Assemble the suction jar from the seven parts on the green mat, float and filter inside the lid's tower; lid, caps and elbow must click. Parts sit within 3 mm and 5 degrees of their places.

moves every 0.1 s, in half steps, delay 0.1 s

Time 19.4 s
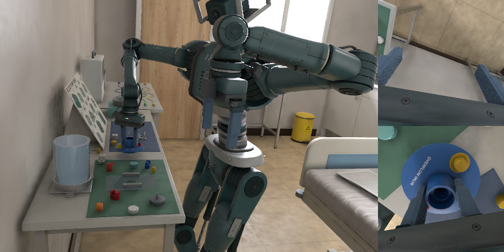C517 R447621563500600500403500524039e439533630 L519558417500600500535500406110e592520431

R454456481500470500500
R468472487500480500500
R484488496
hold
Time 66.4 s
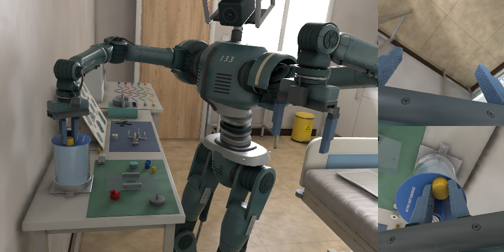C517 R415594486499600498430498429023e432530558 L563558416499600499560500420110e628519449

R503520501
R503508501
R503498501
R502496499
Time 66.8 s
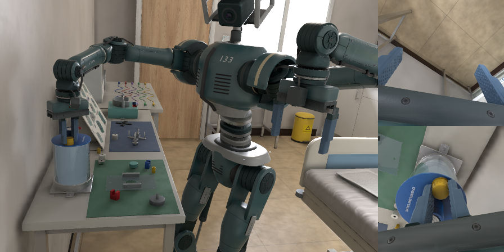C517 R415594486500600499430499429023e432530559 L562558416500600500560500420110e628520449

hold
hold
hold
R503496501500500500510
hold
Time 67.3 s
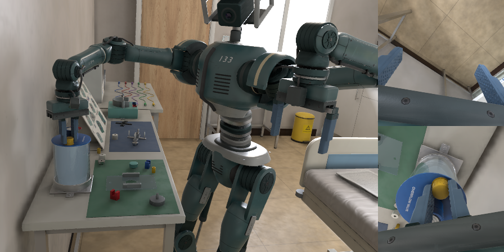C517 R415594486500600499430500429023e432530558 L562558416500600500560500420110e628520449

hold
hold
R498500501
R498486501
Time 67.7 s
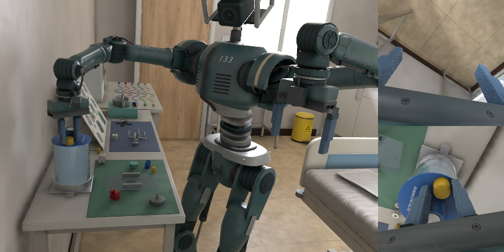C517 R415594486500600499430499429033e432530559 L562558416500600500560500420110e628519449

R500468500
R502442499
R510430497
R537456494e506468499
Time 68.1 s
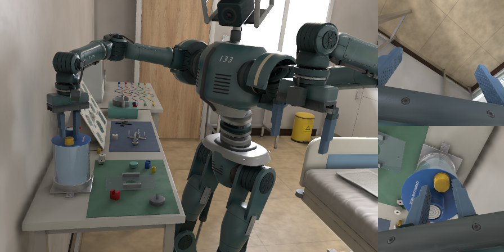C517 R415587486500600499430500429033e432527559 L562558416500600500560500420110e628519449

R570496490502502499531
R586530488
R588548487500504500500
R589556489
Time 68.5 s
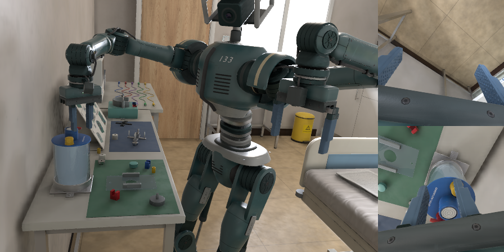C517 R428584484500600500429500429042e433523558 L562558416500600500560500420110e628520449

R588556487
R588556487500502500500
R588556487
R588556487499502498500
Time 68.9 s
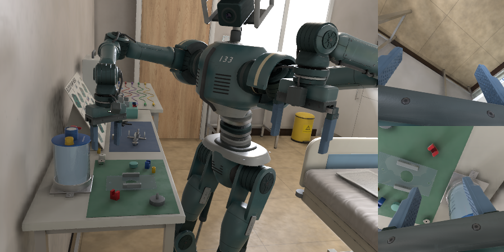C517 R447596481499600500428500431064e435526554 L562558416500600500560500420110e628520449

R588556487499504498500
R587556490
R587556490500502500500
R584552487500502500500e535520452
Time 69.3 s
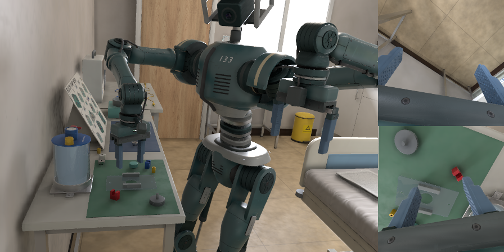C517 R466608478500600500426500432064e439532546 L562558416500600500560500420110e628520449

R579550487
R561538490500502500500
R538524495
R517510498
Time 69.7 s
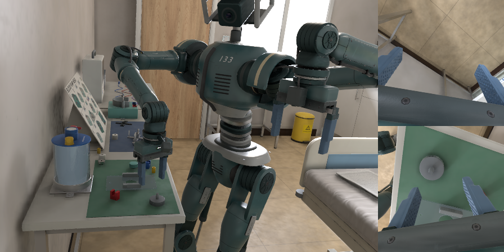C517 R482618476500600500426500433064e446536536 L562558416500600500560500420110e628520449

hold
hold
hold
R504510503
R507522505
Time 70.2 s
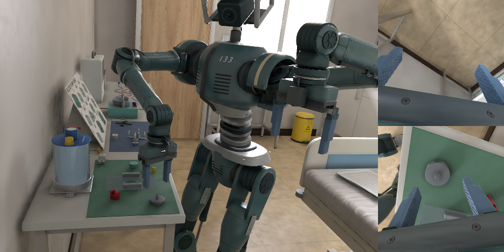C517 R484620476500600500425500434064e447537535 L562558416500600500560500420110e628520449

R507536505
R505544504
R504548503
R503546501
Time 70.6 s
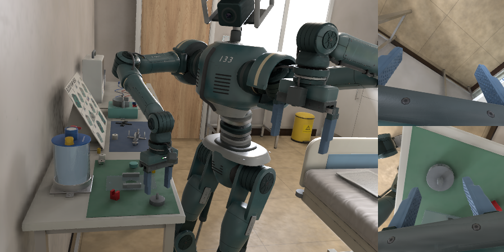C517 R485626477500600500425500434064e448541534 L562558416500600500560500420110e628520449

R500538500
R500528500
R500516500
hold
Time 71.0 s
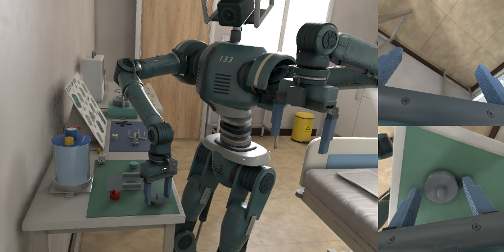C517 R486635477500600500425500433064e450546534 L562558416500600500560500420110e628520449

hold
R500500500500500500460
R500500500500500500460
R500500500500500500460
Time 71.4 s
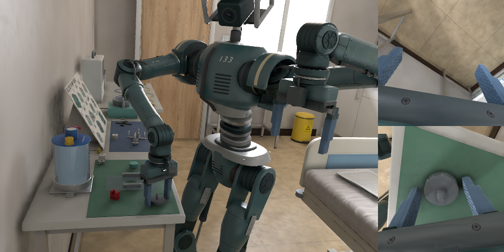C517 R485635477500600500425500434058e450547534 L562558416500600500560500420110e628520449

R500500500500500500460
R500500500500500500490
R500500500500500500490
R500500500500500500490
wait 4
R500484500
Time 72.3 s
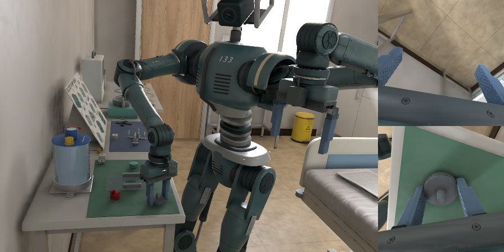C517 R486635477500600500425500434047e450547534 L562558416500600500560500420110e628520449

R498464501
R494438501
R486420503
R465414507503502501500
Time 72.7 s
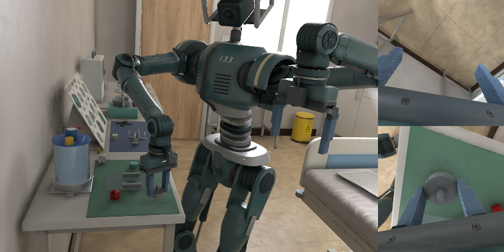C517 R485626477500600500425500433047e448542535 L562558416500600500560500420110e628520449

R444416514504504503500
R432420518506504503500
R426422519506504503500
R424424520504504503500
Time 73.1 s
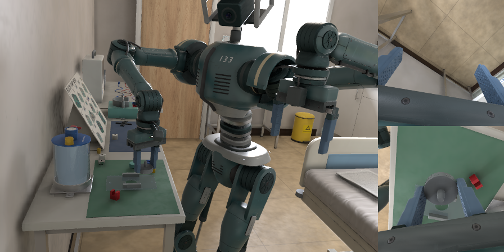C517 R473608480498600503424500435047e442531541 L562558416500600500560500420110e628520449

R424424520504504503500
R423428521505504504500
R420432520505504504500
R414438521505504504500
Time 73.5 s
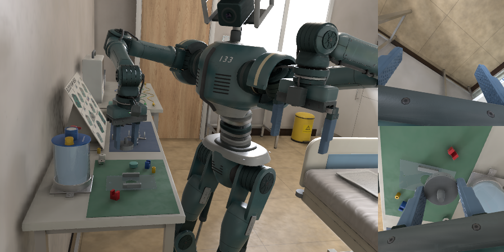C517 R456592484496600505422500438047e437523551 L562558416500600500560500420110e628520449

R410442523505504504500e490472532
R407450525505504502500e492476532
R402456525505504504500
R402464525505504504500
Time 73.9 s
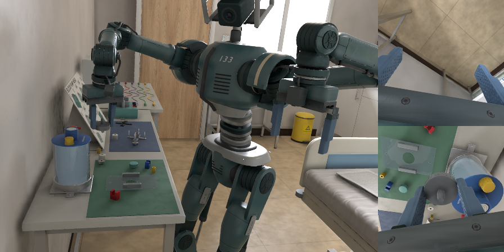C517 R437580489494599509420501440047e435517558 L562558416500600500560500420110e628519449

R402470525505504504500
R410496523504504503500
R426524519504502503500
R456538512
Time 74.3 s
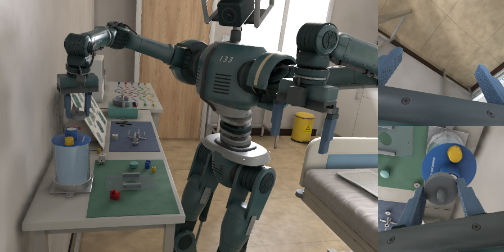C517 R417577495493599512418501442047e433517562 L562558416500600500560500420110e628519449

R486536503
R500524500
hold
hold
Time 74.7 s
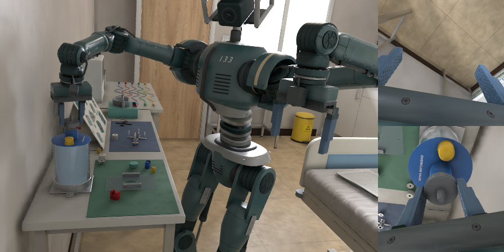C517 R413583495492599512418500442047e432521562 L562558416500600500560500420110e628519449

hold
R500506500
R502514499498500501500
R500516500
R498512501
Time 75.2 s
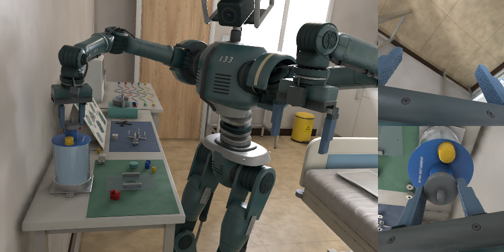C517 R414585495491599512419500442047e432522562 L562558416500600500560500420110e628519449

R496506505
R494502510
R495500507495500496500
R497500506492500493500
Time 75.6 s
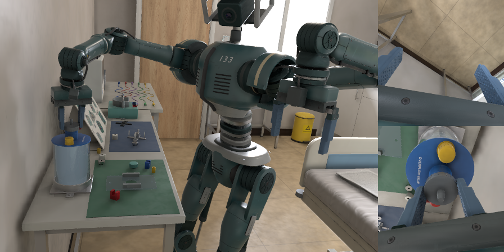C517 R413586496492599511419500442047e431522563 L562558416500600500560500420110e628519449

R497504506489500492500
R497508504486500491500
R499512503489502492500
R500516500494502494500
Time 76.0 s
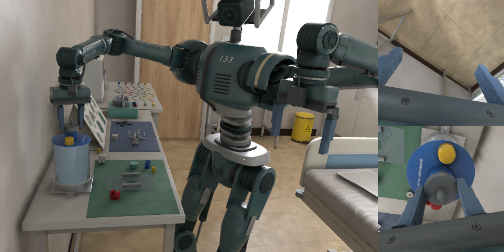C517 R413587496498600501419499442047e429524568 L562558416500600500560500420110e628519449

hold
R500504500500500500500
hold
hold
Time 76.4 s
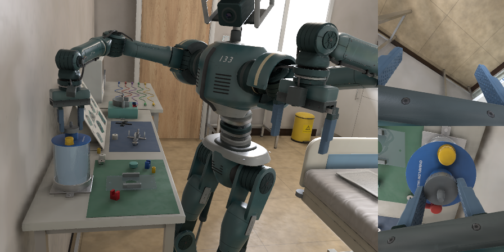C517 R413588496500600499418500443047e429525569 L562558416500600500560500420110e628519449

R500512500
R500524500
R500534500
R500542500
R501542502
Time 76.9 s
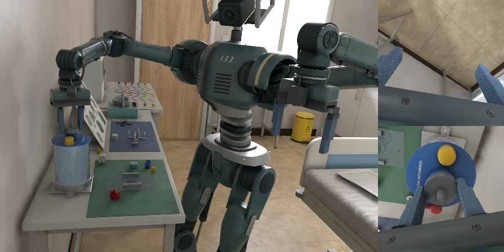C517 R413589496499600499418499443047e429526569 L563558416499600500560500420110e628519449

R501540502
R501530502
R501518502
R501506502
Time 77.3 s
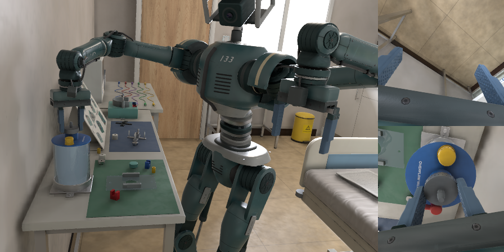C517 R413589496499600498418498443047e429526569 L563558416499600500560500420110e628519449

R501496502
R500494500
hold
hold
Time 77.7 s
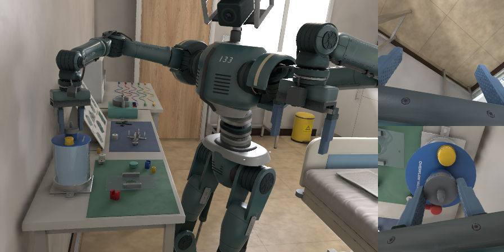C517 R413589496499600499418499443047e429526570 L562558416500600500560500420110e628520449

R501494502502498499512
hold
hold
hold
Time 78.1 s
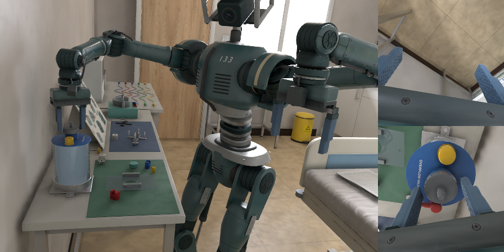C517 R413588496499600499418499442059e429525570 L562558416500600500560500420110e628519449

R500494500
R500478500
R502454499
R504430503e507462505
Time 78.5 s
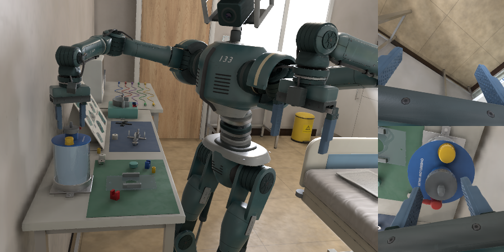C517 R413585496500600499419499442059e429524570 L562558416500600500560500420110e628519449

R520428521
R543444547
R563466566502502499522
R572478575
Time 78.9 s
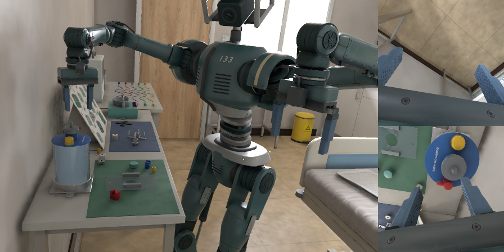C517 R419571503499600499419499442059e429517576 L562558416500600500560500420110e628519449

R574486576
R572488575e503486573
R562488565e505488561
R544492544e504494541
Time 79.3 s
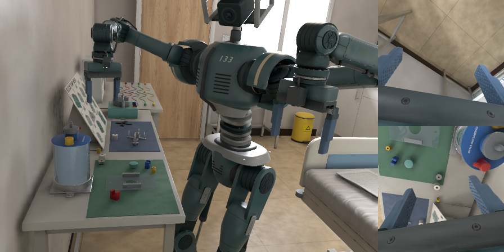C517 R434568519499600500418499443081e429513592 L562558416500600500560500420110e628519449

R525498525e502498521
hold
hold
R500500500
